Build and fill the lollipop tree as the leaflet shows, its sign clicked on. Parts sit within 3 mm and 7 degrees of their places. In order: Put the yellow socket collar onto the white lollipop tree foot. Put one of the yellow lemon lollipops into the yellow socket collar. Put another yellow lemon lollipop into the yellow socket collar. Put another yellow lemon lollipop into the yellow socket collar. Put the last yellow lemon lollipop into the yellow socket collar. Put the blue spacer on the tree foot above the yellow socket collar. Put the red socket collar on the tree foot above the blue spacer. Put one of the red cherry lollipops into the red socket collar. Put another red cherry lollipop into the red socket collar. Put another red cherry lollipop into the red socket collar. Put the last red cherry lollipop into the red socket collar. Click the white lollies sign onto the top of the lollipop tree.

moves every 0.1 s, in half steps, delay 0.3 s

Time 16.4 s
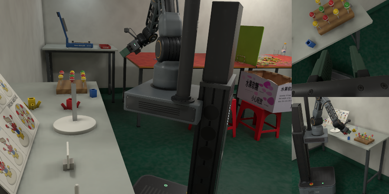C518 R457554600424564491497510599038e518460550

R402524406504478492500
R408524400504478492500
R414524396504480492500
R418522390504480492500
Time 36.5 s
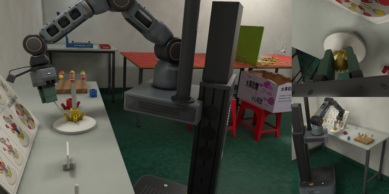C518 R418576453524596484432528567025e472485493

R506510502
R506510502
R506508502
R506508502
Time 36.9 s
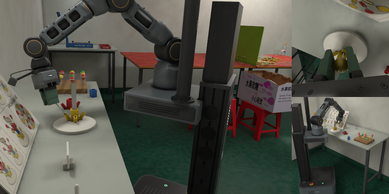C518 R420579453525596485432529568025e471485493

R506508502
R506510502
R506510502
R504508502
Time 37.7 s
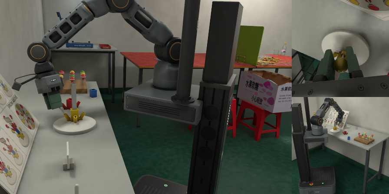C518 R422582454525596485432529568025e471486492

R500500500500500500516
hold
hold
hold
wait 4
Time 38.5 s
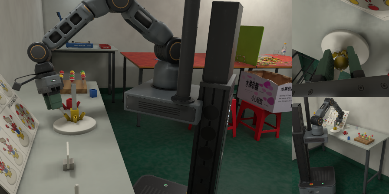C518 R422582454525596485432529568038e471486492

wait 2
R498488502
R494476508
R485464528498502502500
R477460553498506506500
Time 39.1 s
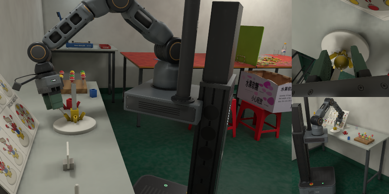C518 R422581454525596485432529568041e472485493

R472472587496510510500
R469488613496514514500
R467496627496516516500
R467496631498518518500
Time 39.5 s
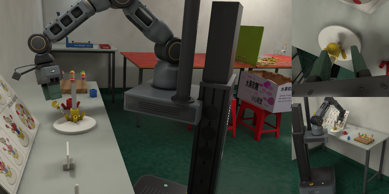C518 R416574468519596481435527571041e473480499

R469494631498518518500
R473494635498518518500
R479496634498518518500
R485496632500518518500
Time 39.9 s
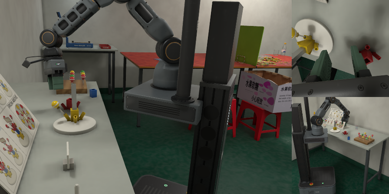C518 R410573493506597477440522577041e475475513

R487496634500518518500
R491494636500518518500
R495496638500518516500
R497494636500518518500
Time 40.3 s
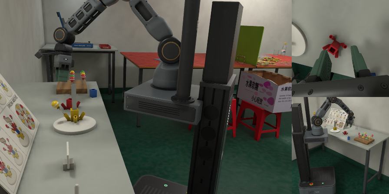C518 R406572521490597476449516584041e478472526

R497494636502516518500
R501494636502516518500
R503496636502516518500
R503494636504516518500
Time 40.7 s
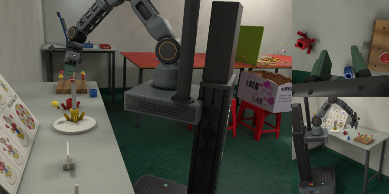C518 R406571551475594478458510590041e481472538

R503494636504514516500
R503496630504512516500
R502502610502508514500
R502510584502506512500
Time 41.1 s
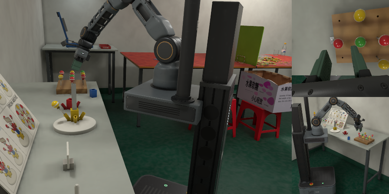C518 R407569580461590483468504595041e483475550

R501520548
R500524518502502502500
R498518502
hold
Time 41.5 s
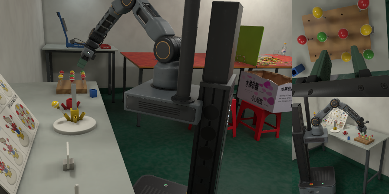C518 R407571599453587486472501596041e484481559

hold
hold
R500510498
R500524498
R498540498
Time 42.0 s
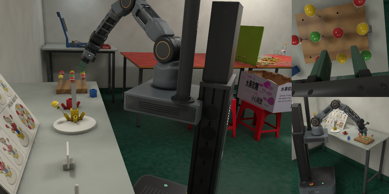C518 R407574599453587486472500596041e483482560

R496548498
R496542498
R498530498
R500514500
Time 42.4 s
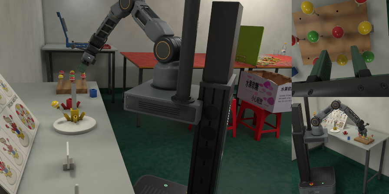C518 R407581599453587486472500596041e481485562

hold
hold
hold
R500500500500500500482
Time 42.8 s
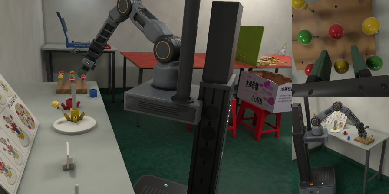C518 R406585598453587486472500596041e479488563

hold
hold
hold
hold
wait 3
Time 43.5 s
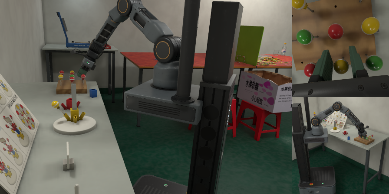C518 R406585598453587486472500596026e479488563

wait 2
R500488500
R500474500
R500456500
R500440500
R500418498
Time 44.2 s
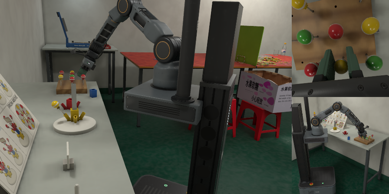C518 R406584598453587486472500596025e480486562

R502408488
R511420448502494496500
R522440404504486492500
R529456381508482490500
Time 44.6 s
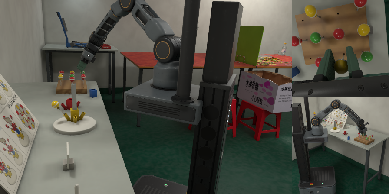C518 R406569598453587487472500596025e485478557

R531468375508480490500
R531476373508478490500
R531478371508476490500
R533480371508474490500
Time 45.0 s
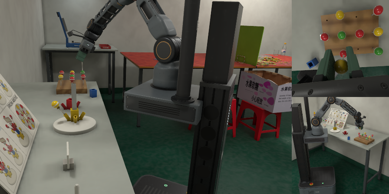C518 R411557578458590486463497593025e493466543

R533482369508472490500
R533484369510470490500
R531484373510468492500
R531484373510466494500
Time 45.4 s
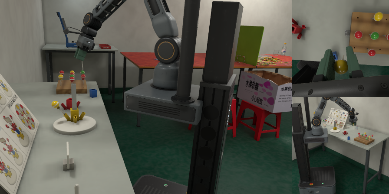C518 R419552547468594486445494583025e501459530

R531484371510464494500
R531484369510464494500
R531484371510464494500
R531484371512464494500
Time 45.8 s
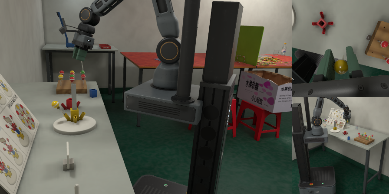C518 R425548520476596487427490567025e509456522

R529484369512462496500
R529486371512462498500
R529488373512464498500
R527492371512464500500
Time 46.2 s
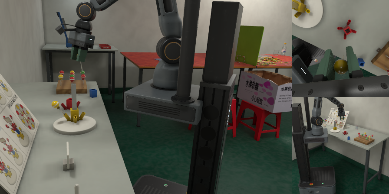C518 R431545496481598490413488548025e513455516

R527496369510466500500
R527502369510466500500
R527512373512468502500
R527534379512472502500
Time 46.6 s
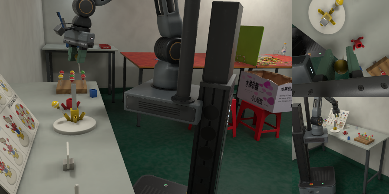C518 R437542469483598495404485523025e510456509

R524558389508476502500
R514592430504484502500
R505614472
R498610502
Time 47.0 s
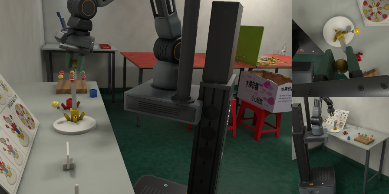C518 R443547443483598500402483500025e504462495

R496590514500500500500
R496560518
R496534514
R498514508
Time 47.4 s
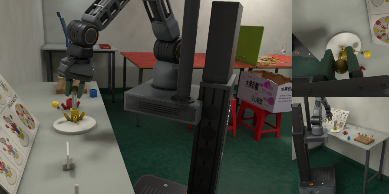C518 R444568437482598501402482495025e497468486

R500504504
hold
hold
hold
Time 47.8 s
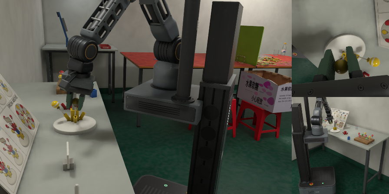C518 R443575440482598501402482495025e495470486

R498502502502500500500
R498506504504502498500
R498510506504502498500
R498510506504502498500
R498510506
